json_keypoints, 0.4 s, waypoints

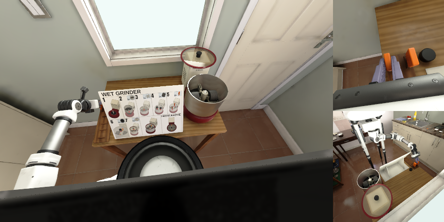R 703 389 847, 64 -1 -77, 0 -100 1, 15. Base. Head -6 58. Camera 238 -8 1431, 52 -6 -85, -11 -99 0
{"arm": {"points": [626.1, 389.3, 938.6, 703.3, 406.1, 846.6, 703.3, 371.0, 846.9]}, "base": [0.0, 0.0, 0.000], "head": [-0.110, 1.017]}

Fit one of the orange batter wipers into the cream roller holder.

{"arm": {"points": [627.2, 387.8, 946.6, 703.1, 397.9, 853.7, 703.2, 377.9, 853.7]}, "base": [0.1, 0.4, 0.000], "head": [-0.111, 1.013]}
